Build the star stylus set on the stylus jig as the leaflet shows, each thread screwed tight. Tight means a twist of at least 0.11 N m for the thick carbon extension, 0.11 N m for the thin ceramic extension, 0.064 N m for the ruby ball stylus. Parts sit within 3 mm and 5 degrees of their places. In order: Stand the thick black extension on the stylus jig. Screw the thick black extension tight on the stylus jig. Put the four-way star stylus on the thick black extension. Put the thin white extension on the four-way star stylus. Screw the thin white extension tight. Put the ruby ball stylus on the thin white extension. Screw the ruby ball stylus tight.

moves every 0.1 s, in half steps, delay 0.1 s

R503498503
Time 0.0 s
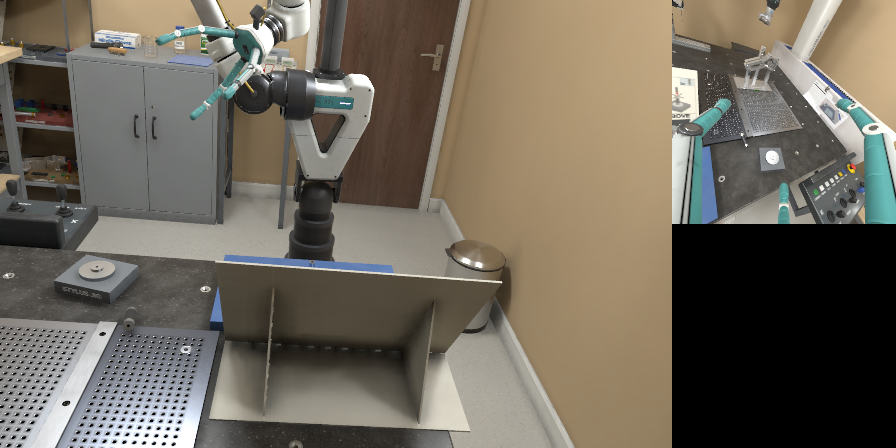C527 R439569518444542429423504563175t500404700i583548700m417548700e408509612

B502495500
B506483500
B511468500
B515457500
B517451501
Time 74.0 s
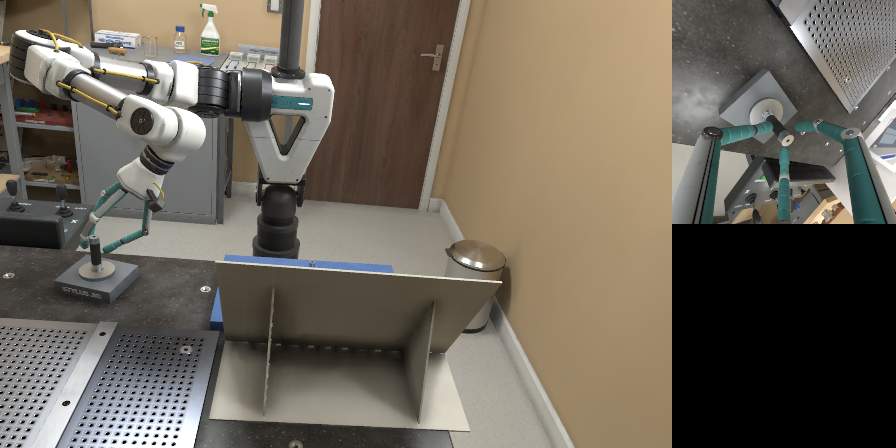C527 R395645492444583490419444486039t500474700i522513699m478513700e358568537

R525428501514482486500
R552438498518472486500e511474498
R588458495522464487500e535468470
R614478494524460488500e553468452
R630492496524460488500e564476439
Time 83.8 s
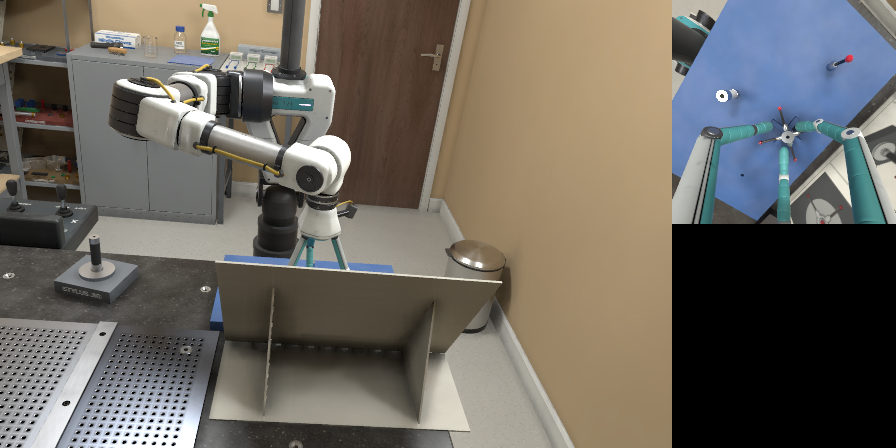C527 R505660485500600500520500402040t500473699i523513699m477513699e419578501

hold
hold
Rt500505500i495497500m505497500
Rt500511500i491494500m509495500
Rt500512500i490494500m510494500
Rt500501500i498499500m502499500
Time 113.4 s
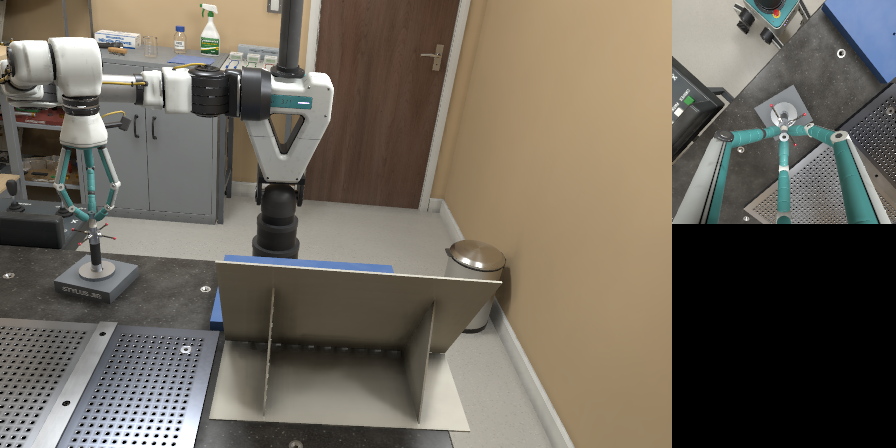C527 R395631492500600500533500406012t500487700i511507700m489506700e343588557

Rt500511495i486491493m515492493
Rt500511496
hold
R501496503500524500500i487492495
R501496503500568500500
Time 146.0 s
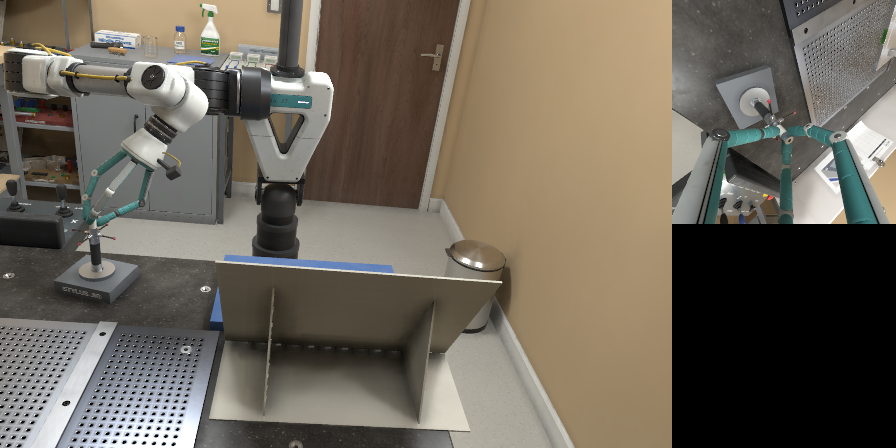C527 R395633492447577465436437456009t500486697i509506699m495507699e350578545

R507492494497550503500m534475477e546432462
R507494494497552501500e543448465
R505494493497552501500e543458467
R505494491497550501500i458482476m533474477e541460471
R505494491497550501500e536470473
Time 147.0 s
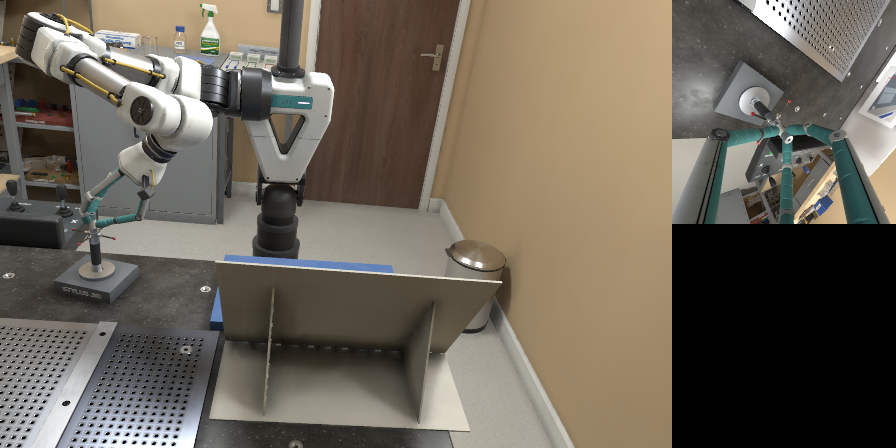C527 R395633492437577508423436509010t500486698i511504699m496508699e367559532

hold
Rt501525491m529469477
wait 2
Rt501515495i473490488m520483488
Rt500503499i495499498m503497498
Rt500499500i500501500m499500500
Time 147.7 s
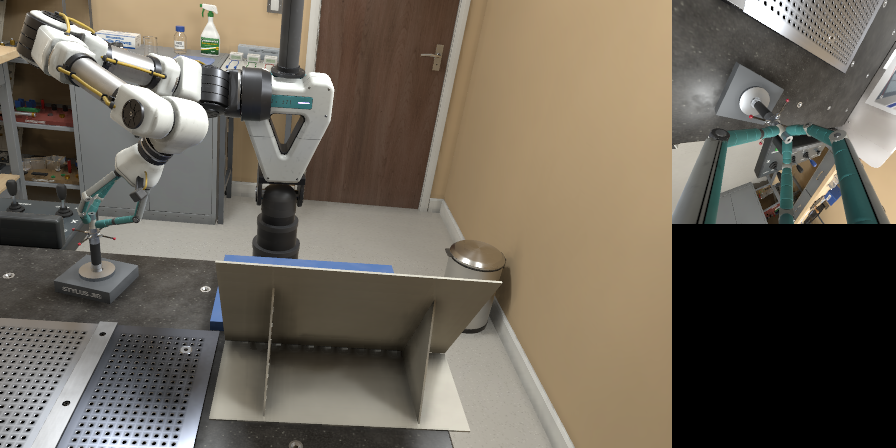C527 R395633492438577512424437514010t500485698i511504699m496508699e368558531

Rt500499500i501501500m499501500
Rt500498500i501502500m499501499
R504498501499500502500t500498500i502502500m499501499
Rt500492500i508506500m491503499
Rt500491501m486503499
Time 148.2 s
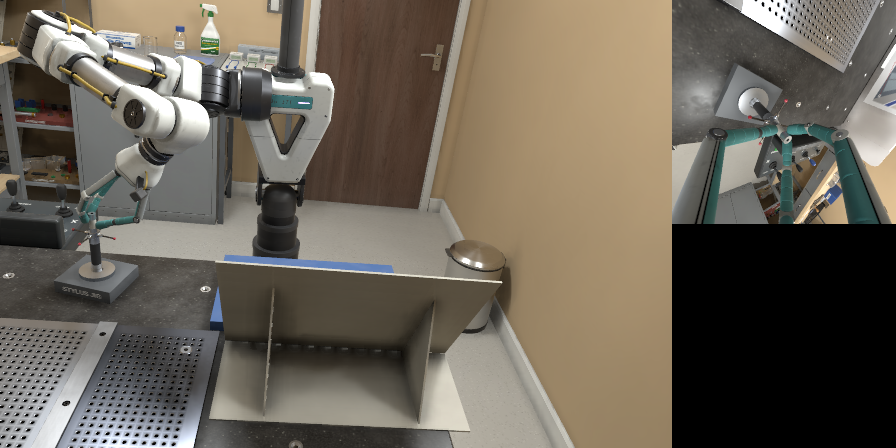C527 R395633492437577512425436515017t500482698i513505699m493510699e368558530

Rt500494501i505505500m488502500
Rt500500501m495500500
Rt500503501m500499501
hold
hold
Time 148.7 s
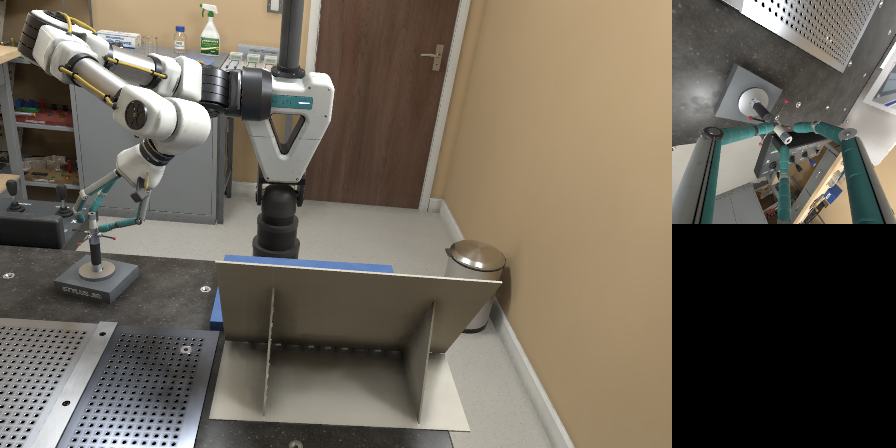C527 R395633492437577512425436515034t500476699i520511699m480512699e369558530

hold
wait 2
R500486504499500497500
R500472504498500493500m499500500
R499448504500498489500e480482529
R503430503500496483500e482470536
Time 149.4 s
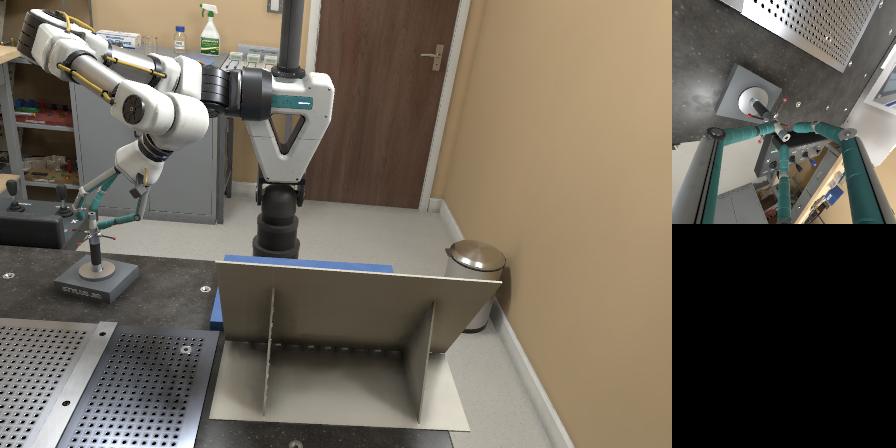C527 R395632492438577512424437515033t500477700i520511699m481512700e368557531

R533430502503490480500e498466523
R568444502506486479500e516470502
R603468500510482480500e540478474
R624490500509480482500e556482459
R635504500509480482500
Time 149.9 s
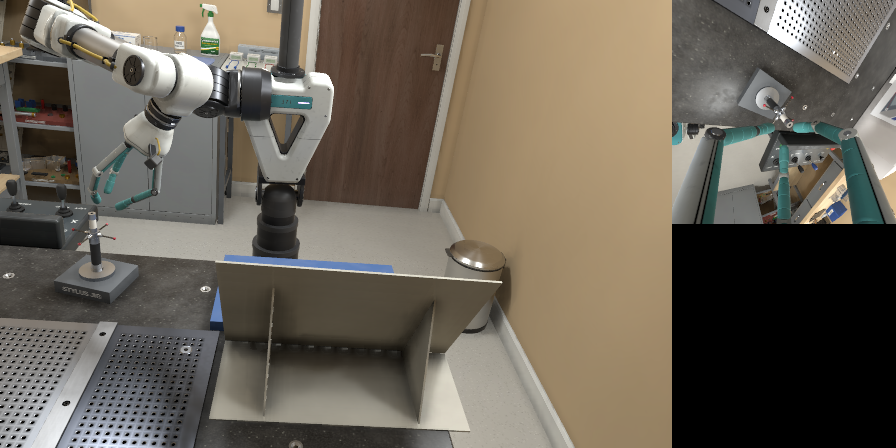C527 R404621492448585510416447508033t500477700i520511699m480512700e369551534

R640512502507480481500
R641514500507480481500
R641516500507480481500e574498451
R641516500507480481500
R642516503505480481500
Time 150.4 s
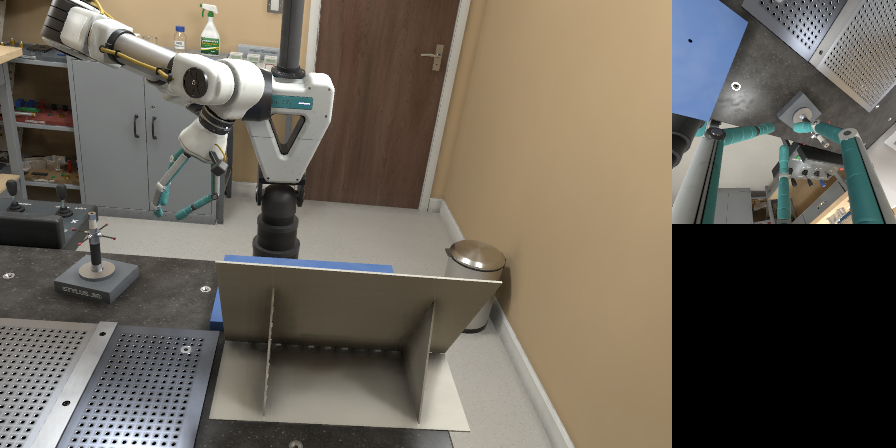C527 R432623491457590508410457493033t500477700i520511699m480512700e384549523

R643516501505480482500
R641516500505480482500e584508459
R641516500505478482500e583510463
R640516502503478482500e584514465
R640516502503478482500e582516469
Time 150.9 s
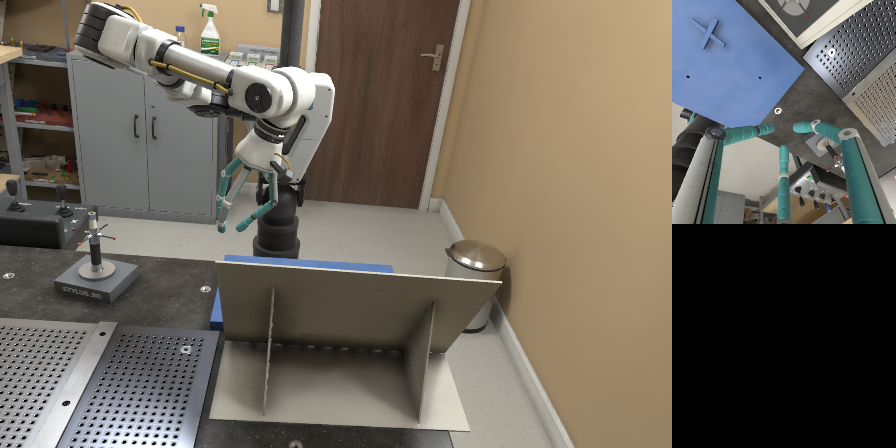C527 R464628490468594506408470476033t500477700i520511699m480512700e402549514

R641518500503478482500e588518471
R641518500503478482500e588518476
R641518500501478481500
R640516502501478481500
R640516502501478481500
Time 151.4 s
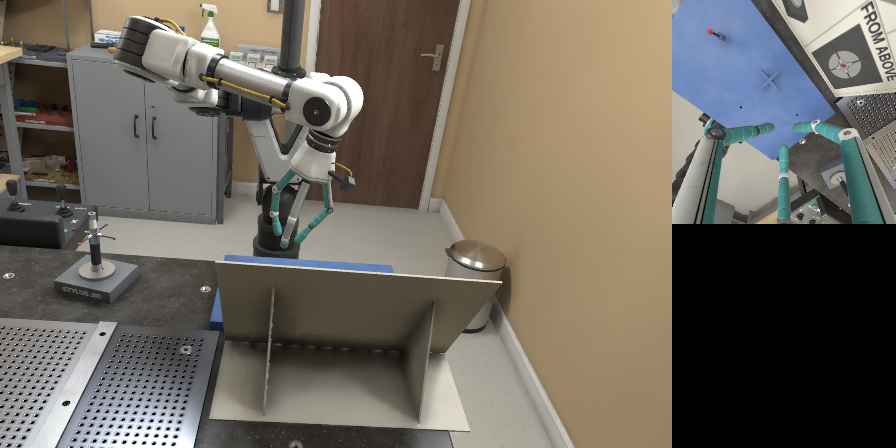C527 R494632489479598504409482462033t500477700i520511699m480512700e421552508

R640518502500478483500
R641518500498478482500
R637524501498478482500
R628532501496476481500
R604546501496476481500e557538496
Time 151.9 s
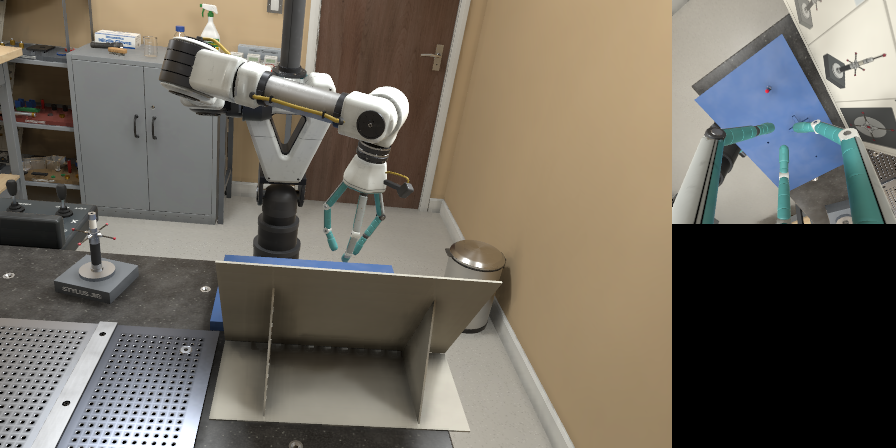C527 R520636489489599502414491449033t500477700i520511699m480512700e441558506

R578556502498478482500e536538495
R546554503499484487500e515532493
R523542502497488490500e499530491
R509526504e496518494
hold
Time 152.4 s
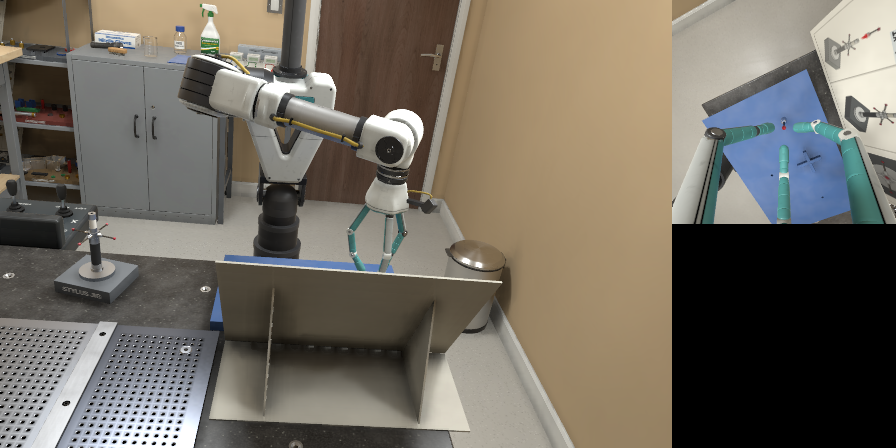C527 R536646489498600500422499438033t500477700i520511699m480512700e449565505

hold
R501500503
hold
hold
hold
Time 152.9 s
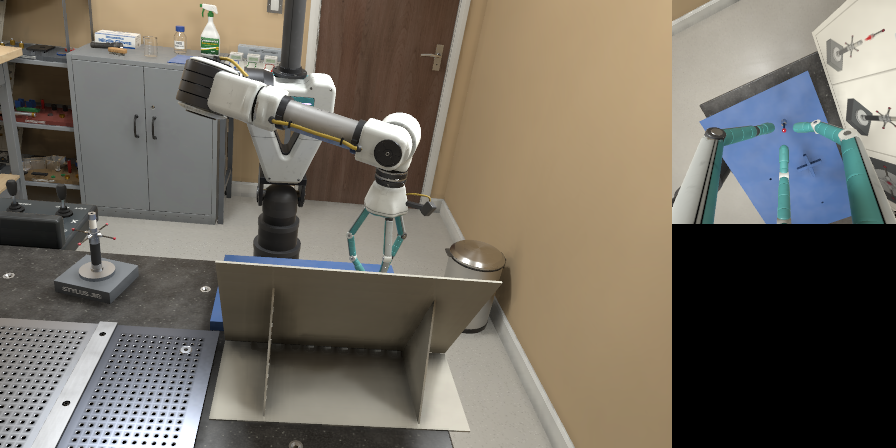C527 R536648489500600500423499437033t500477700i520511699m480512700e449566505

hold
hold
R499500502
hold
hold
R501498503
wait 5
R501510503t500505500i496498500m505497500
R501522503
R501536503t500502499i498499499m502499499
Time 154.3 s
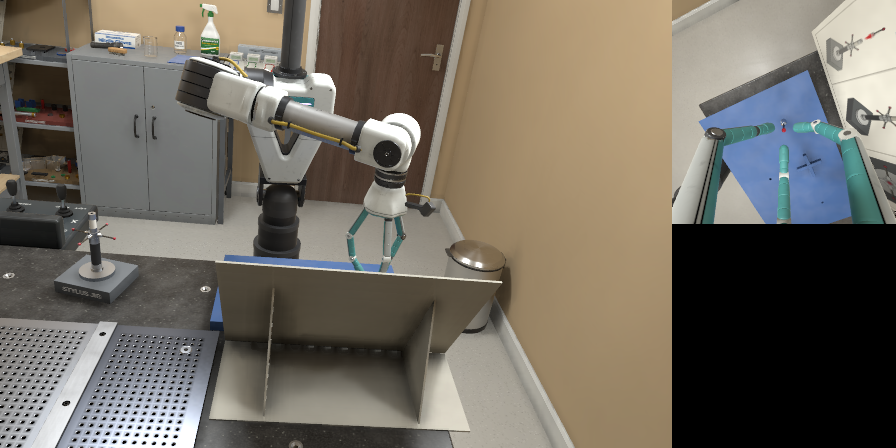C527 R536648489500600500423499437033t500477700i520511699m480512700e448566505

R503542503t500506498i492496498m507496498
R503542503t500501500i499500500m501500500
R503540503t500500501i500500501m500500501
R501538503
R501534503
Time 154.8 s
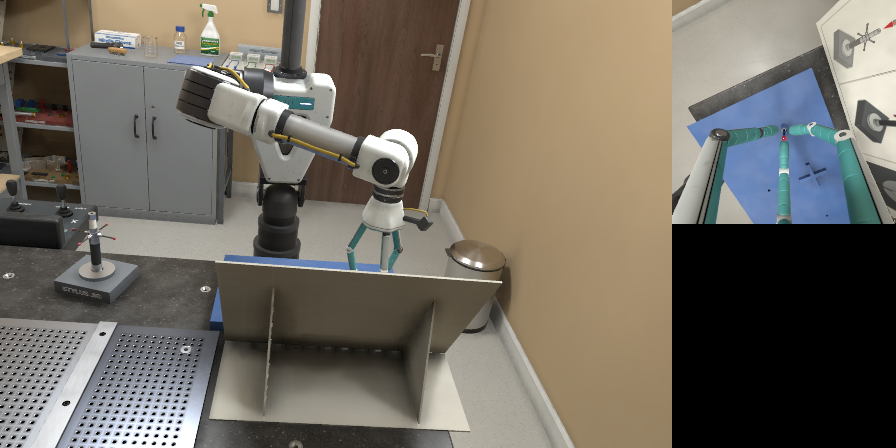C527 R536656489500600500423499437020t500483699i514508699m486508699e449570504

R501532503
R501528503
R501520503
hold
hold
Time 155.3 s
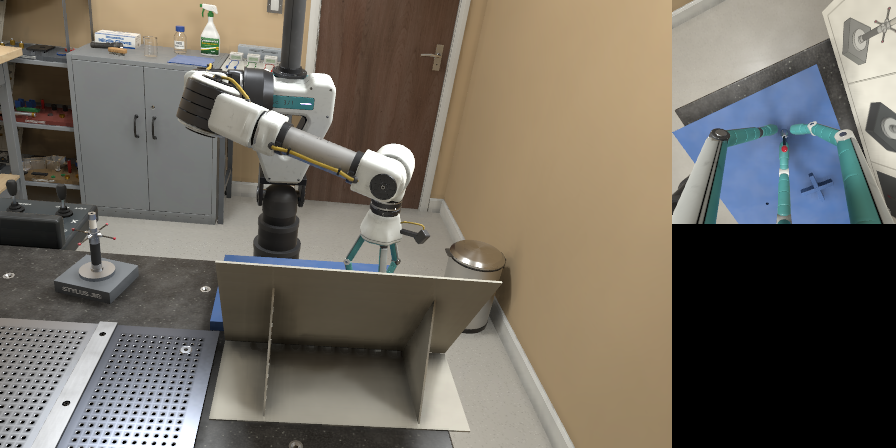C527 R536663489500600500423499437022t500482700i515509699m485509700e449574503

Rt500503500i498499500m502498500
Rt500505500i496498500m504497500
Rt500505500
Rt500505500i496498500m504498500
Rt500505500i496498500m504498500
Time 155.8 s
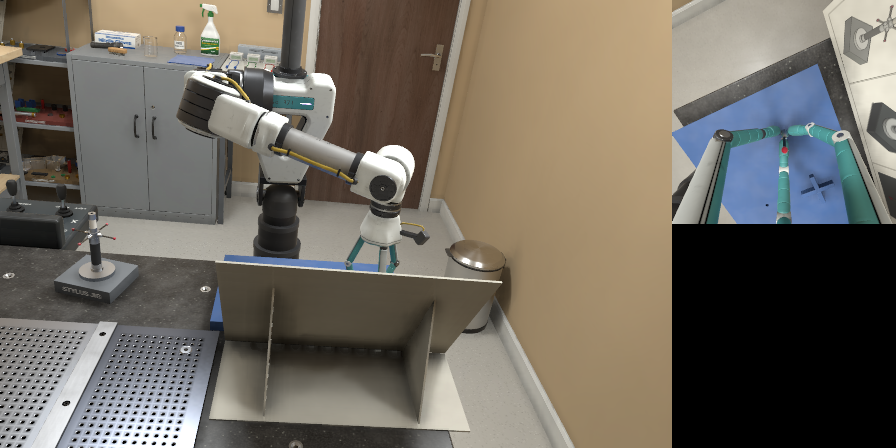C527 R536663489500600500423500437013t500487699i511507699m488506699e449574503

Rt500505500i496498500m504498500
R501500503500500500500t500501500i500499500m501500500
Rt500504498i495496498m505497498
Rt500508496i490493495m511494495
R502494501t500511496i486491494m514492494
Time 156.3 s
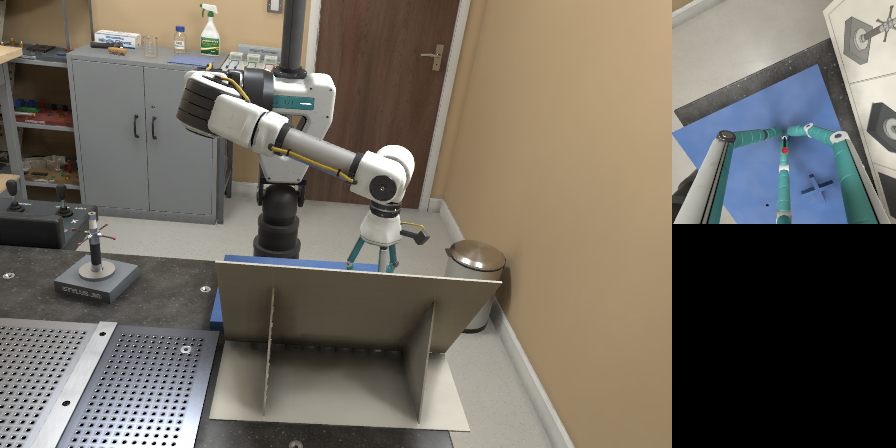C527 R536663489500600500423500437008t500490699i510506700m491505699e449574503

R501482503
R501462503500498500500
R501442503500496500500
R501422503500492500500
R502406501500488500500
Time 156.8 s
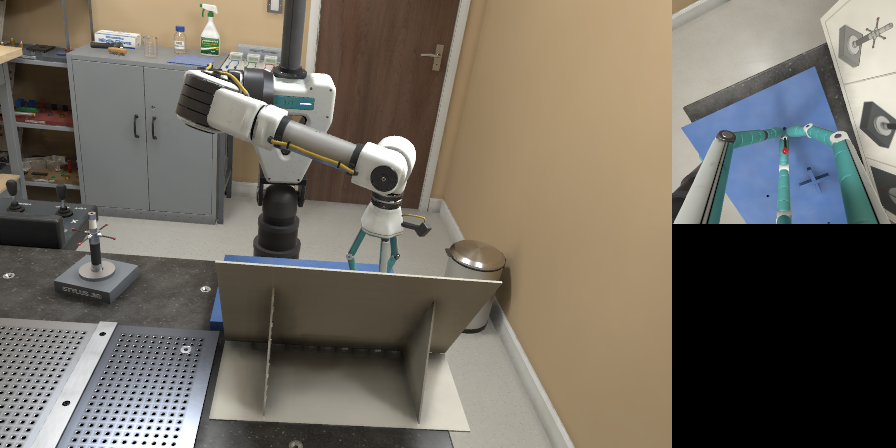C527 R536659489500600500423500436007t500491699i509506699m491505699e449572503

R501390503500484500500
R501380503500482500500
R497372503500480500500e497440518
R490370503500478500500
R469376503500476500500
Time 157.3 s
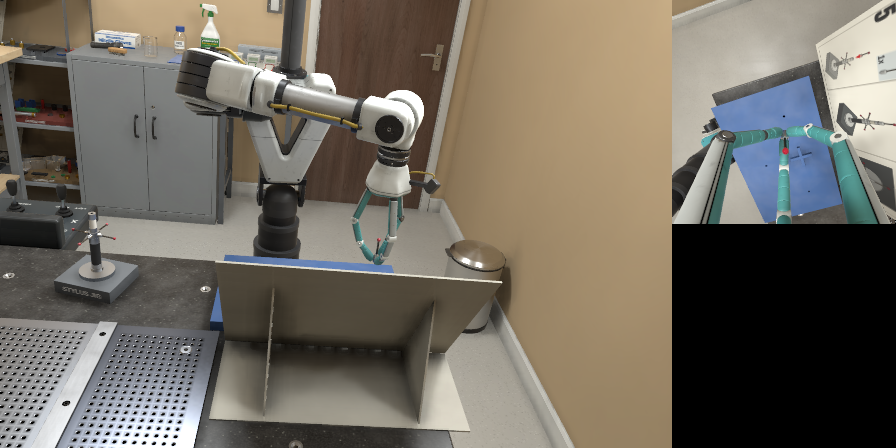C527 R535635489500600500431500427007t500491699i509506699m491505699e448562506

R438390504499474502500
R406414505499472502500
R380446506501474503500
R365470506502476501500
R357488506502478501500e359502506
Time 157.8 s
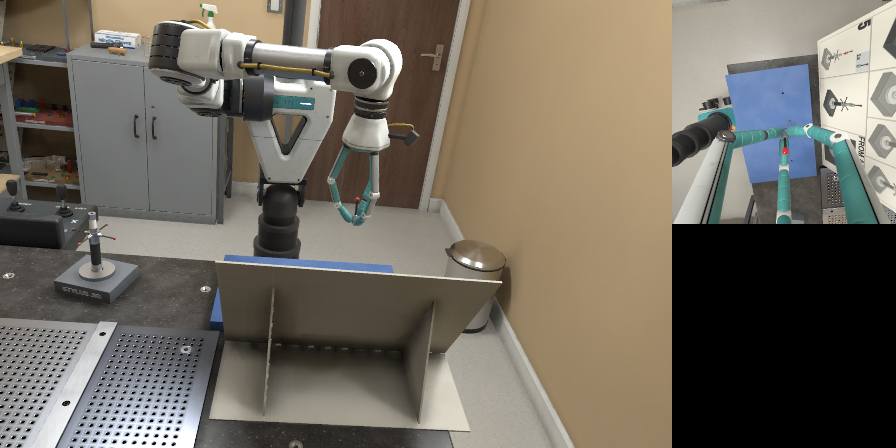C527 R522617489500600499444500417007t500491699i509506699m491505699e435552508

R355494505502478501500
R354496507501478503500
R354498507501478503500
R354500507501478503500
R354500507501478503500e365528541
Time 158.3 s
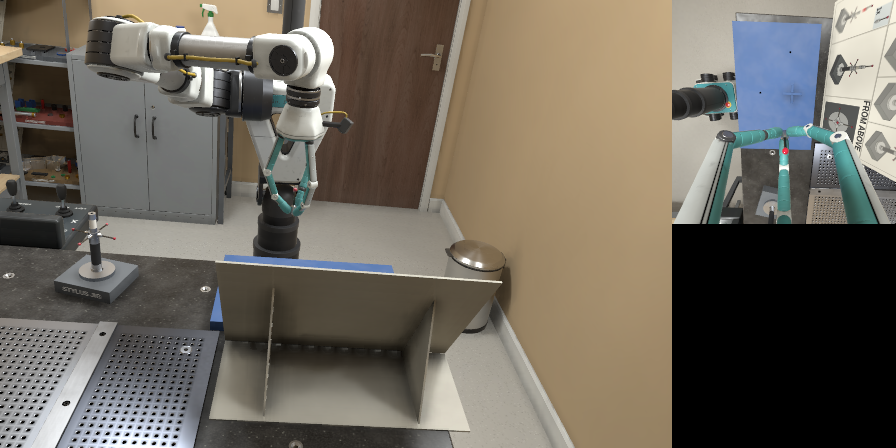C527 R489615489500600500460500409007t500491699i509506699m491505699e406554510

R356498507500478500500e372524550
R354498507499480502500i486493495
R354498507501480503500
R354498507501480503500
R354498507501478503500
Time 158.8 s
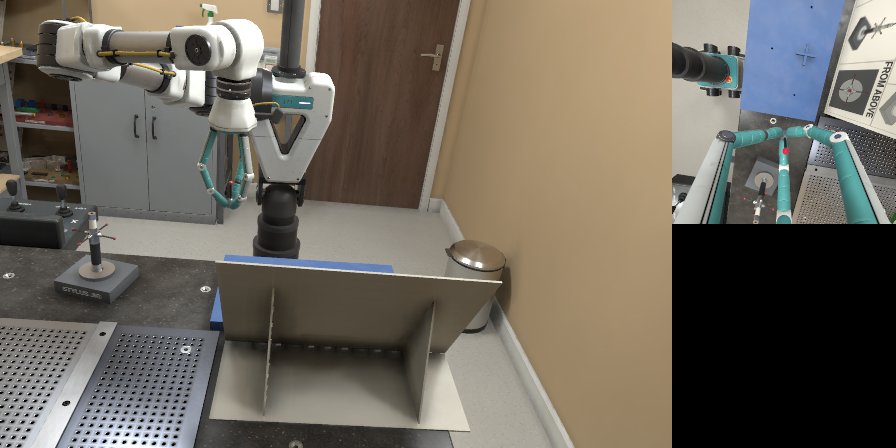C527 R459616490500600500474500404007t500491699i508506699m491505699e380559520

R356498507502478501500t500509497i487491494m514493494e398538577
R356498507500478500500e402538585
R356496507499478502500
R354496507499478502500
R355498505501480503500
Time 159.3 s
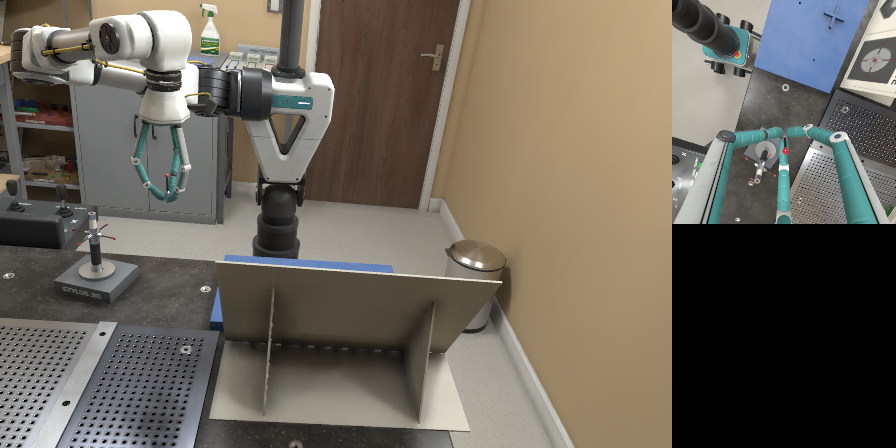C527 R429616491501600500489500401007t500491699i508506699m491505699e359567536

R357498506501480503500
R367502505501480503500
R382504507499480502500
R406510505499484502500
R438514504499486502500
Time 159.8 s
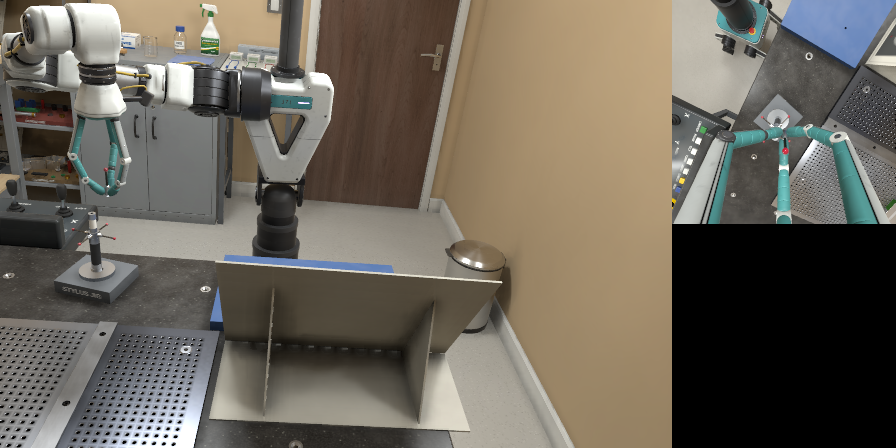C527 R402616491501600500503500400007t500491699i508506699m491505699e346576551

R466514504
R486508503
hold
hold
hold
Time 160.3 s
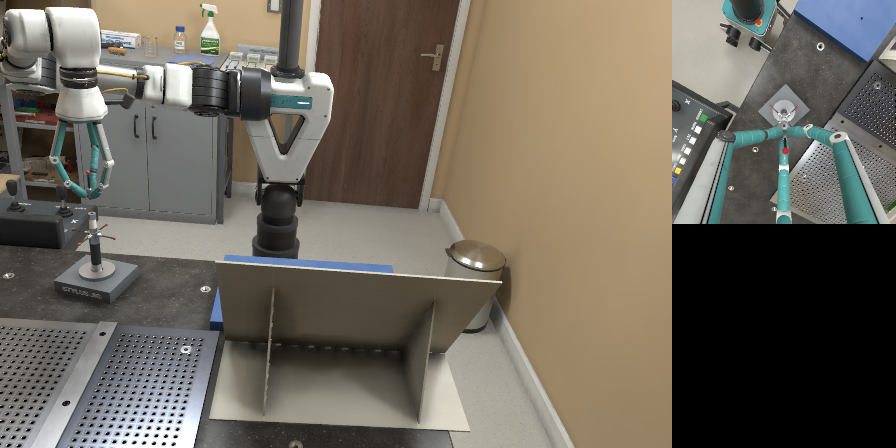C527 R395619492500600500508500400007t500491699i508506699m491505699e344579556

Ri488491494m515494494
hold
hold
R504496501
R504494501
hold
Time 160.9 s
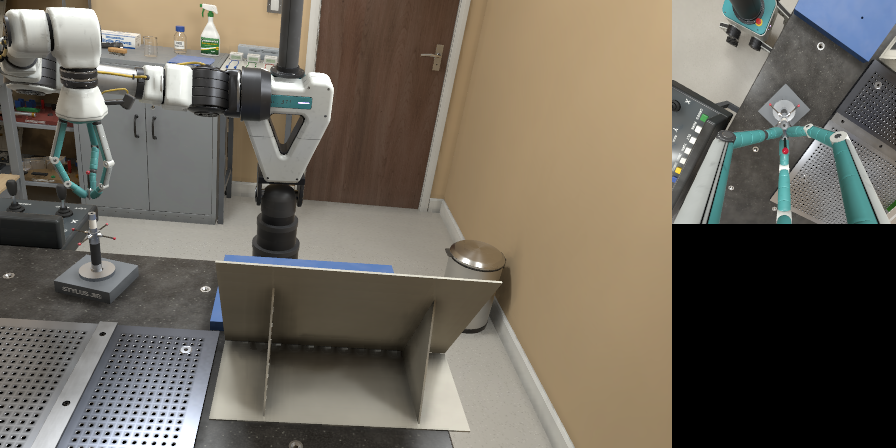C527 R395619492500600500508500400007t500491699i509506699m492505699e344579556

hold
hold
hold
R503498503
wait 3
R501504503
R500514504
R500524504
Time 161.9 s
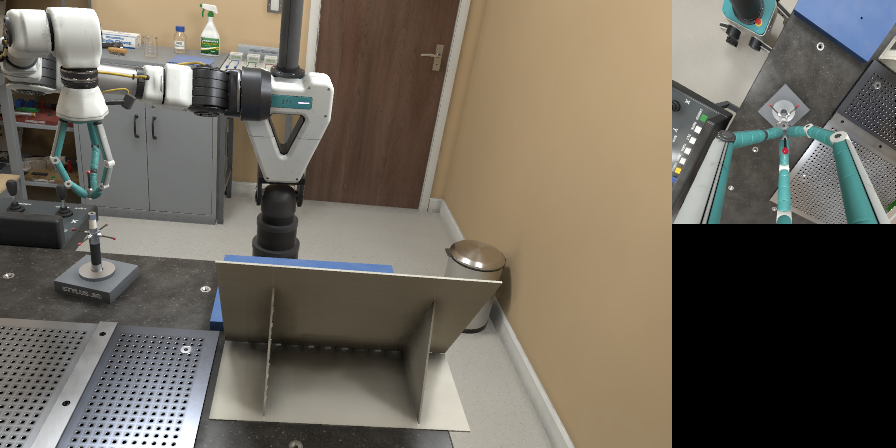C527 R395619492500600500508500400007t500491699i509506699m492505699e344579556

R500532504
R503530503
R503524503
R503516503
R501512503
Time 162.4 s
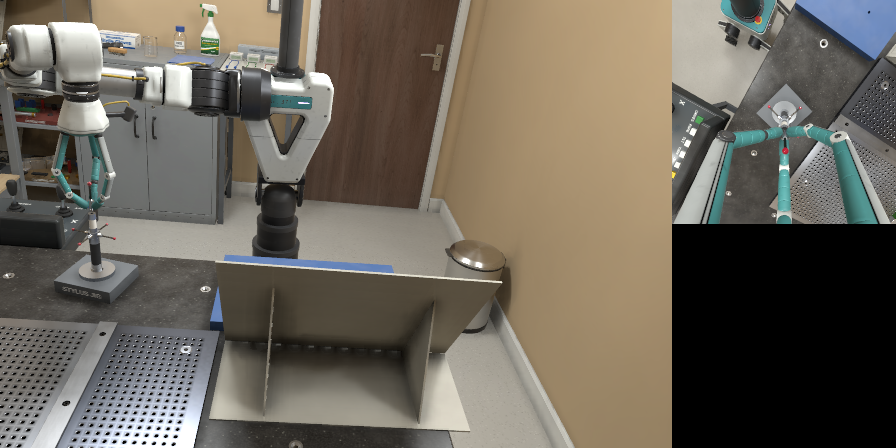C527 R395625492500600500508500400007t500491699i509506699m492505699e343581557

R501510503
R501508503e499498508
hold
hold
Ri487491494m513493495
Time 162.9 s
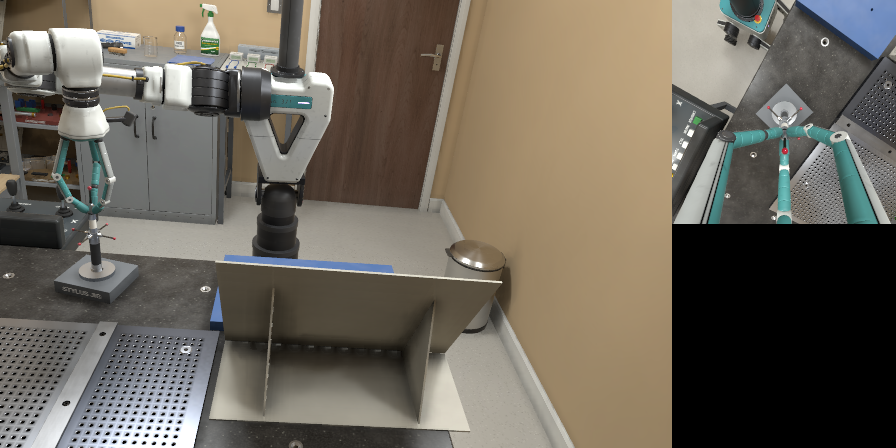C527 R395627492500600500508500400007t500491699i509506699m492505699e342581558

hold
hold
R503500503500542500500
R503500503500586500500
R504500501500620500500
R502500501500634500500
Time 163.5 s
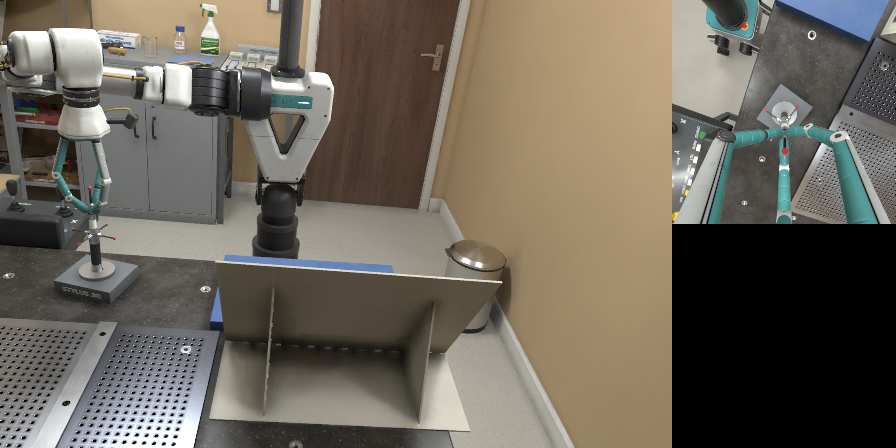C527 R395627492500600500482500402007t500491699i509506699m492505699e342581558

R502500501500640500500
R502500501500642500500e498502506
R502500501498642499500
R501498503498642499500
R501500503500642500500
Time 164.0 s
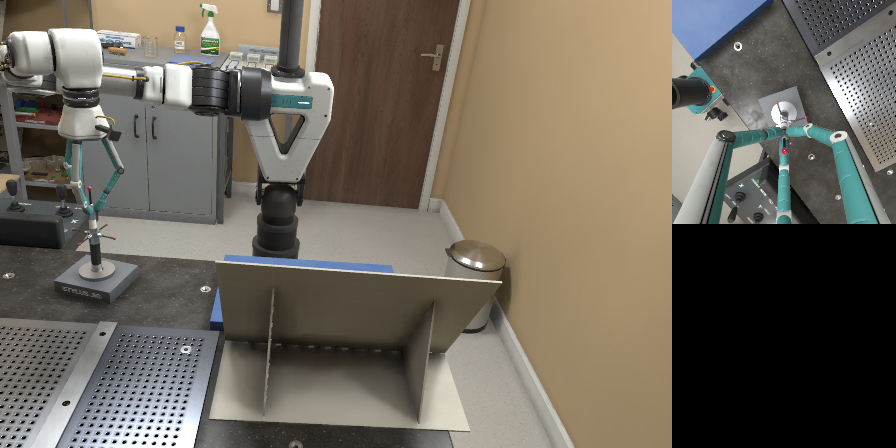C527 R395627492500600500409500459006t500491699i509505699m492505699e343581558

R501500503500642500500e500498506
R501500503500640500500
R501498503500640500500i486493495m513493495
R501498503500640500500
R501498503500642500500
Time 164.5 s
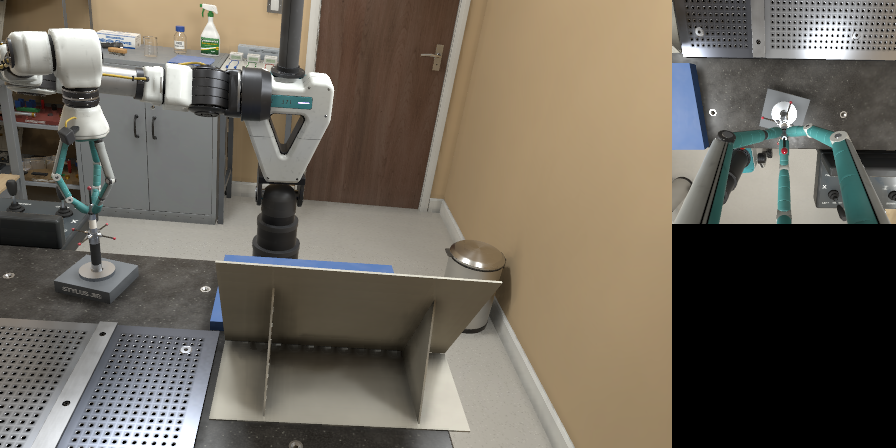C527 R395627492500600500415500553007t500491699i509505699m492505699e342580558

R501498503500640500500
R501498503500640500500e497500507
R501498503500640500500
R503498503500640500500
R503500503500640500500
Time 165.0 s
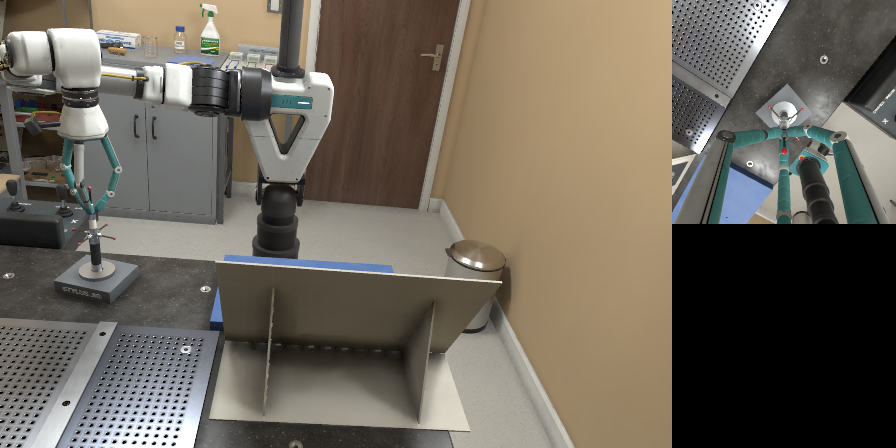C527 R395627492500600500497500600007t500491699i509505699m491505699e342580558

R503498503500640500500
R503498503500640500500e501498503
R503498503500640500500
R503498503500640500500
R503498503500640500500
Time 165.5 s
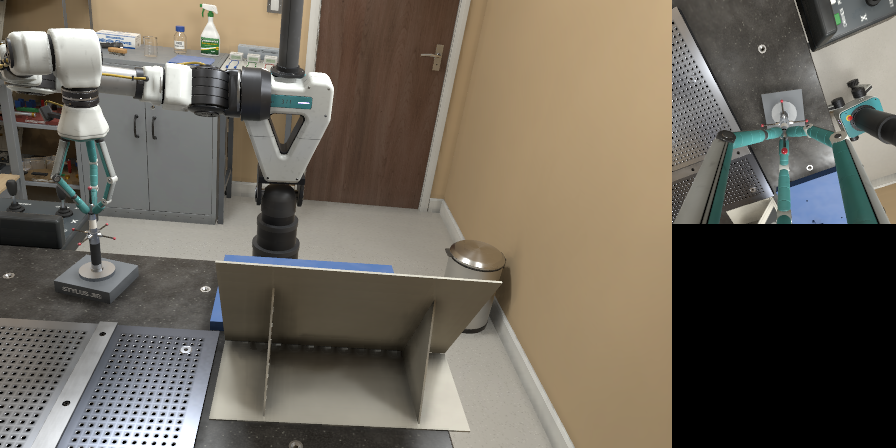C527 R395627492500600500582500558007t500491699i509505699m492505699e342580558

R503498503500640500500
R503498503500640500500e500496504
R503498503500640500500
R503498503500634500500t500507498i490494496m510494496
R503498503500602500500t500502499i497498499m503498499
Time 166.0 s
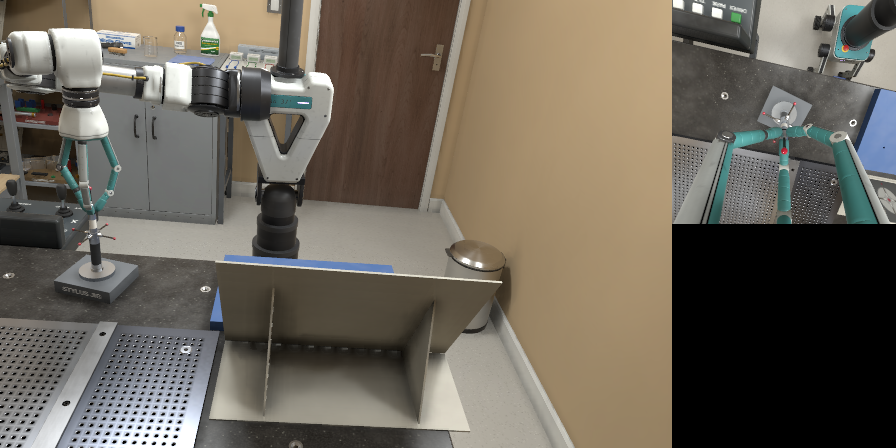C527 R395627492500600500593500465007t500491699i509505699m491505699e342579559

R503498503500554500500t500499500i501500500m500501500
R501498503500484500500t500499500i501501500m499501500
R501498503500422500500t500499500i502501500m499501500
R501498503500380500500t500498500i502501500m498501500
R503498503500362500500t500495500i504502500m497502500
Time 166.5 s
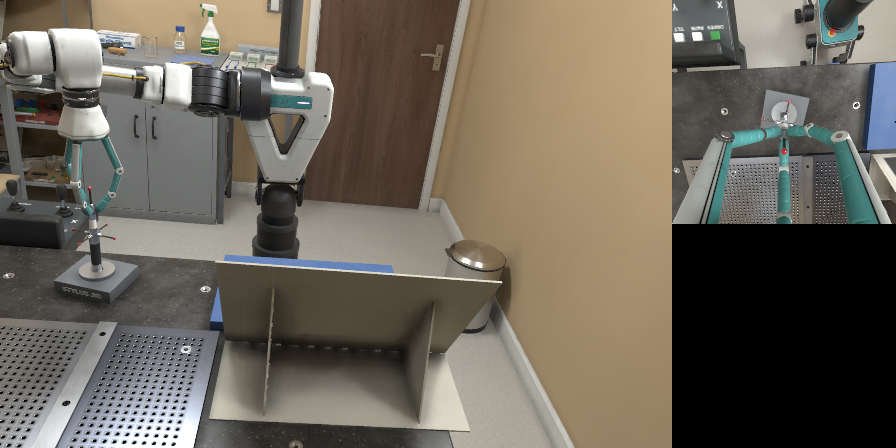C527 R395627492500600500590500457011t500488699i511506699m489506699e342580558

R503498503500356500500m497502500e500498504
R503498503500354500500t500497500
R502496501500354500500
R502498501500354500500
R501498503500354500500
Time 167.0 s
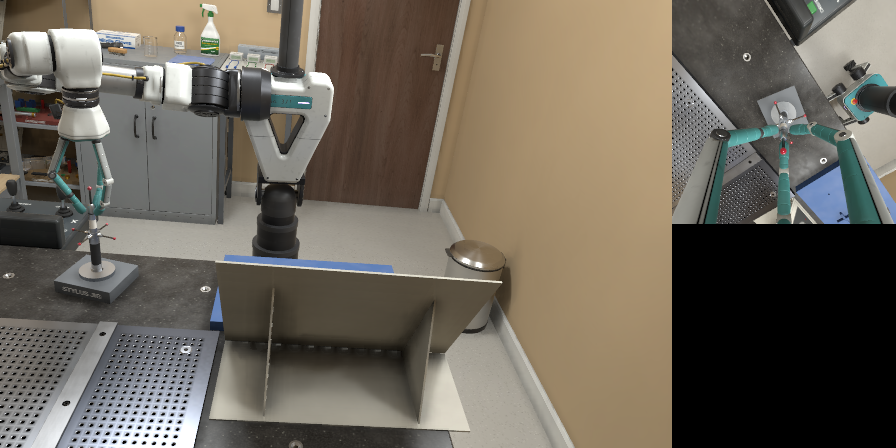C527 R395627492500600500584500554020t500484699i514508699m486508699e342580559

R501498503500352500500
R503496503500352500500
R503496503499352502500e497500507
R504496501498354499500
R501496503498354499500
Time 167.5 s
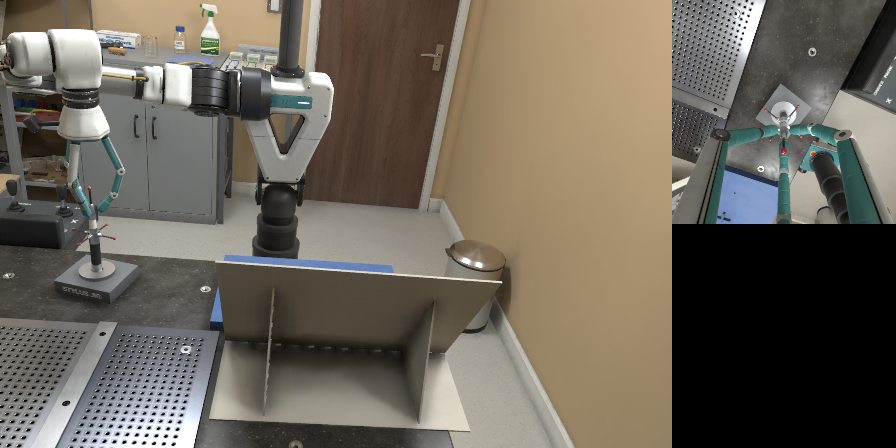C527 R395627492500600500497500600020t500484699i514508699m486508699e343580558

R501498503500354500500
R501498503500352500500
R503498503500352500500
R503498503500352500500
R501498503500354500500e500498506
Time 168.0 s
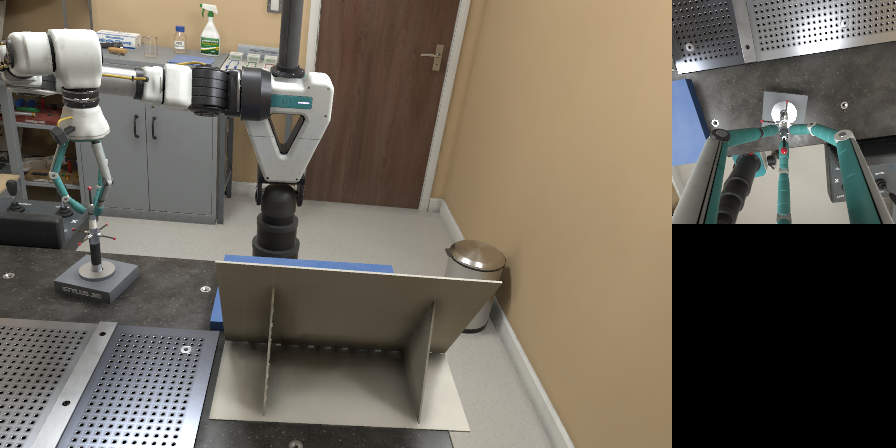C527 R395627492500600500413500549020t500484699i514508699m486508699e342581558

R501498503500354500500
R502496501500354500500
R503496503500352500500
R503498503500352500500
R503498503500352500500
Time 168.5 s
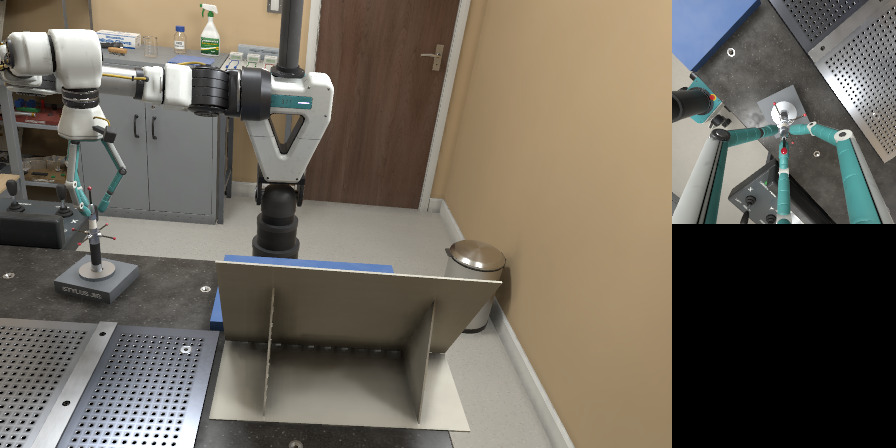C527 R395627492500600500408500460020t500484699i514508699m486508699e343580558

R501498503500354500500
R501496503500354500500e500498506
R502496501500354500500
R501496503500360500500t500502500i498499500m502499500
R503498503500394500500t500505500i497498500m504498500
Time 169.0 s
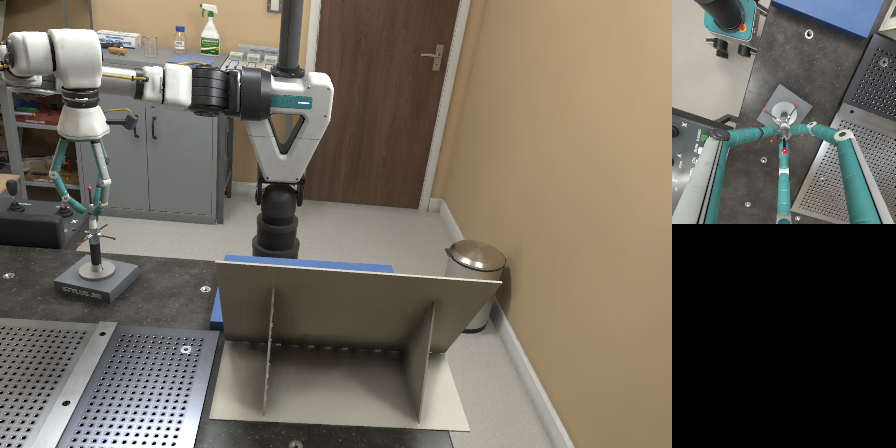C527 R395627492500600500497500400020t500484699i514508699m486508699e342581558

R501498503500436500500i497498500
R503498503500470500500t500505500i497498500m504498500
Rt500505500i497498500m504498500
Rt500505500i497498500m504497500
Rt500501500i499500500m501499500
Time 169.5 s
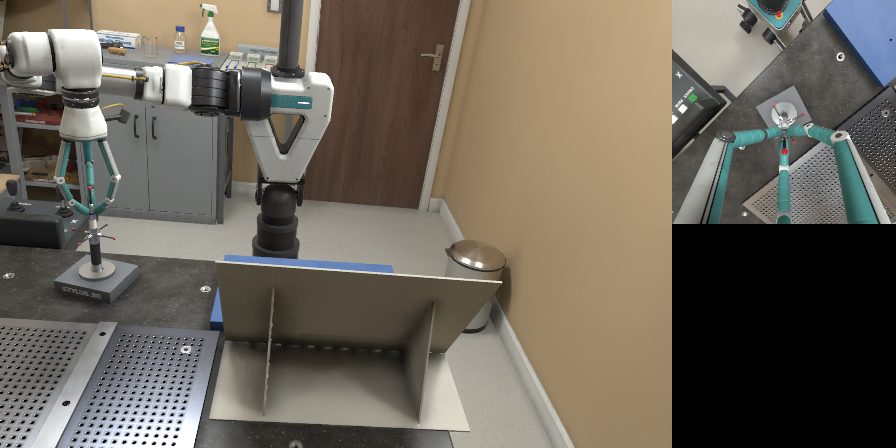C527 R395627492500600500534500406009t500490700i510506699m490506700e342581558

Rt500504498i495497498m507496497
R502498501t500509496i490494495m512493494
R502498501500524500500t500512495i487492494m515491493
R504496501500568500500t500511496m514492494
R503496503500610500500t500507497i491496497m509495496
R503496503500634500500
R503496503500642500500t500508497m510494496
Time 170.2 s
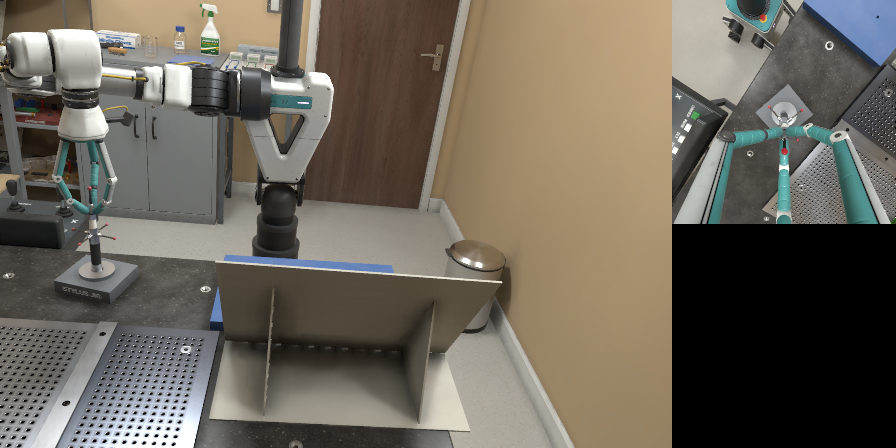C527 R395627492500600500515500401007t500491699i509505699m491505699e343581558

R501496503499646502500t500509497i489494496m512493495e500496506
R502496501499646502500t500510497i488493495m513492495
R502496501497646501500i487493495
R501496503498646499500
R501496503498648499500t500511496i487494495m513492494
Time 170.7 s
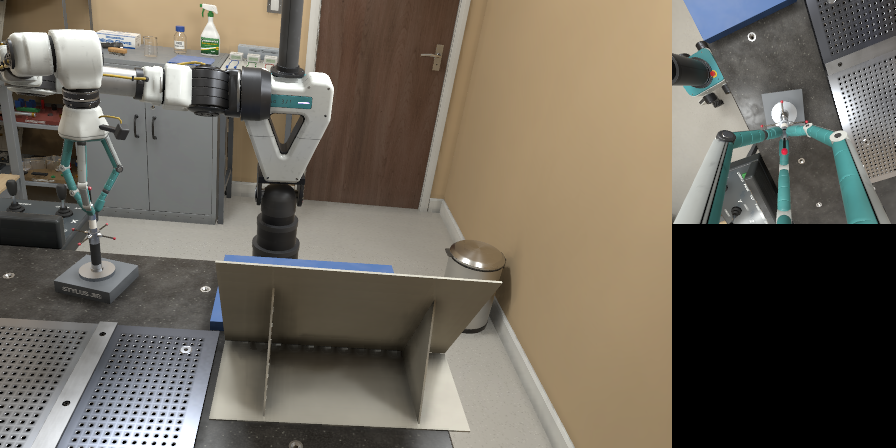C527 R395627492500600500425500434007t500491699i509505699m491505699e343580558

R501496503500648500500
R501496503500648500500e500498504
R501496503500648500500
R501496503500648500500
R501496503500646500500
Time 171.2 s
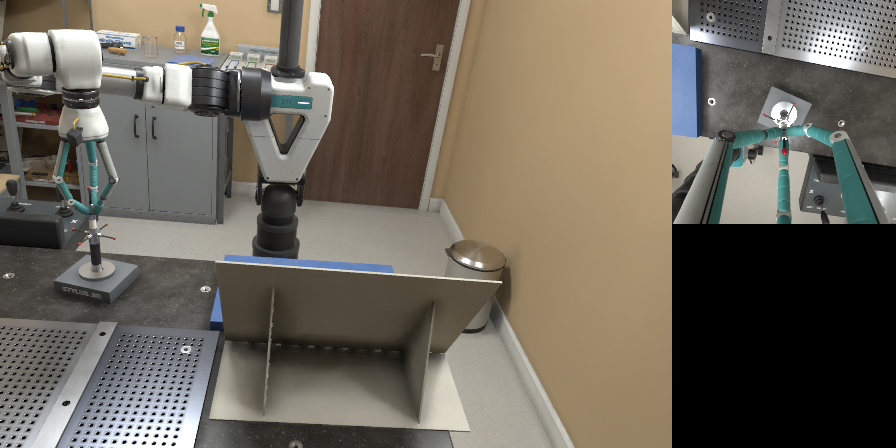C527 R395627492500600500408500540007t500491699i509505699m491505699e342580558

R501496503500646500500
R503496503499646502500
R503496503499648502500e498498506
R503496503500648500500
R503496503500648500500
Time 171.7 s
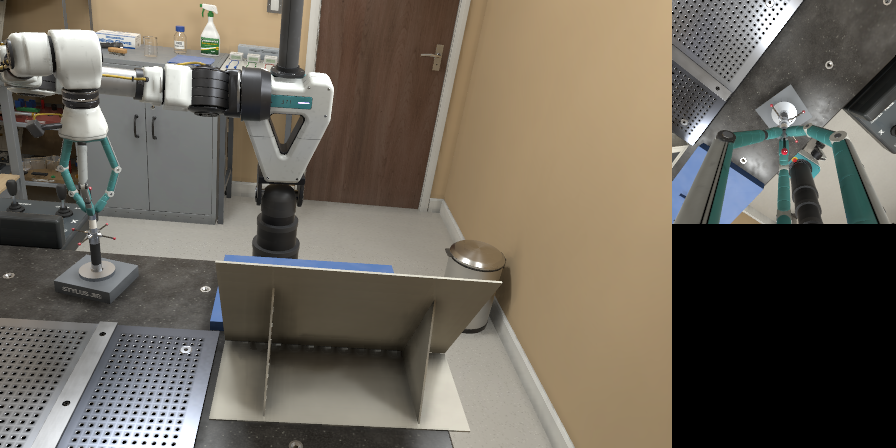C527 R395627491500600500487500599007t500491699i509505699m491505699e342581558

R500496504500648500500
R503496503500646500500
R503496503500646500500e500496506
R503496503500646500500
R503496503500648500500
